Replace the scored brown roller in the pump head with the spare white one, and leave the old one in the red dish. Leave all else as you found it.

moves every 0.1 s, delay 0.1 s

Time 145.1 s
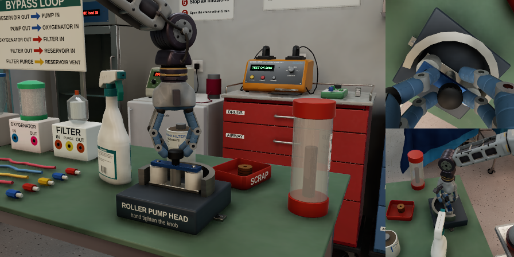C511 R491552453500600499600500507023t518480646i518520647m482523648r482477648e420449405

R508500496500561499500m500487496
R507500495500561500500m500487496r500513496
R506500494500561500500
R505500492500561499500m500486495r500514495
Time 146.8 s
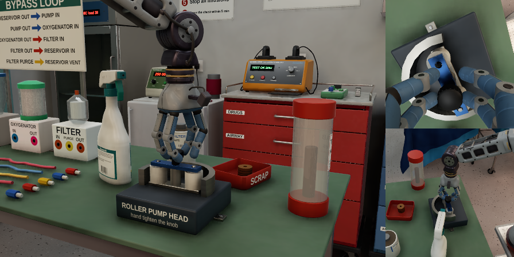C511 R494552445500600499424500435024t518480646i518520647m482522647r482477647e420449403

Rt500489500i500511500m500496496r500504496
R500500500500501500500m500499497r500502497
R500499500m500501498r500501498
Rm500502499r500499499
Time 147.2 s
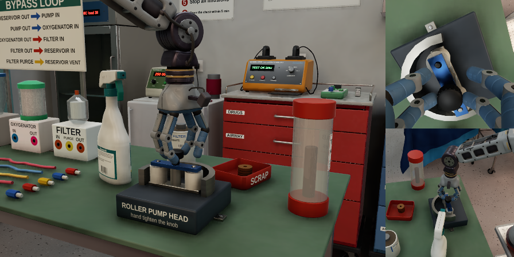C511 R494552445500600499424500435044t518469647i518530647m482523645r482476645e420449403

Rm500503500r500498500
Rm500505501r500497500
Rm500507502r500494502
Rm500506502r500493502
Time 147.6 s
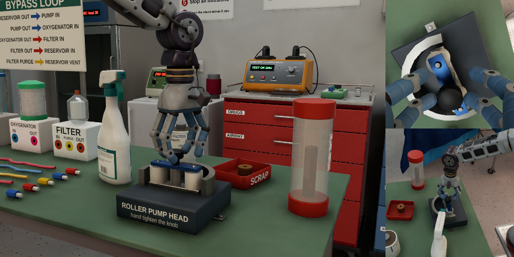C511 R494552445500600499424500435049t518467646i518532647m482527644r482474644e420449403

hold
hold
R500493500
R500485500
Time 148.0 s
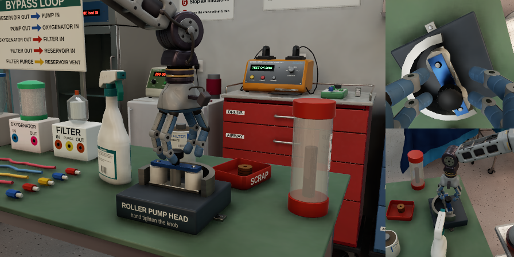C511 R494552445500600499424500435049t518467646i518532647m482532646r482468646e420449403

R500476500
R500471501
R500466500
R500464500
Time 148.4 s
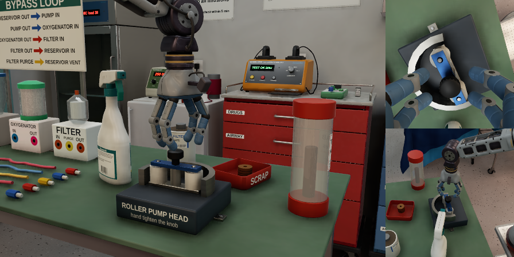C511 R494543446500600499424500435049t518467646i518532647m482532646r482468646e417448401

R500468500
R500476501
R500488500
R500496500
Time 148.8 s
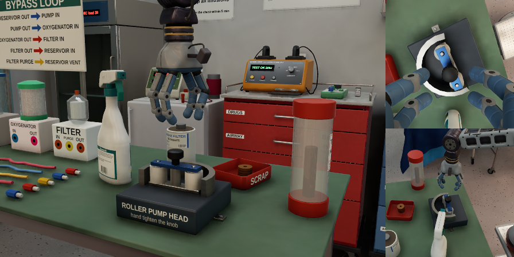C511 R494531446500600499424500435049t518467646i518533647m482532646r482468646e414448400

hold
hold
hold
hold
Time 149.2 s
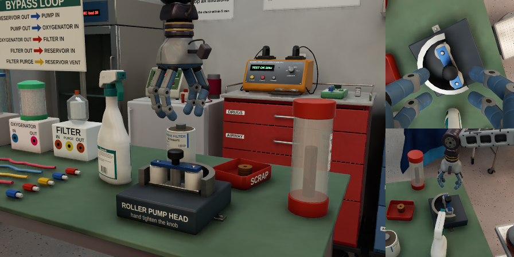C511 R494529446500600499424500435049t518467646i518533647m482532646r482468646e414447399

hold
hold
hold
hold
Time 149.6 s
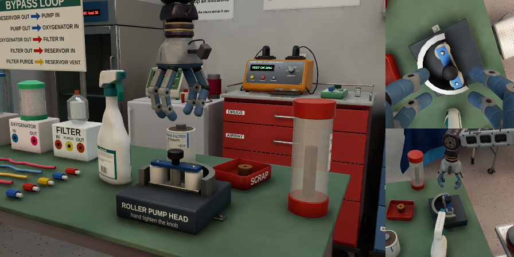C511 R494529446500600499424500435049t518467646i518533647m482532646r482468646e414447399

done
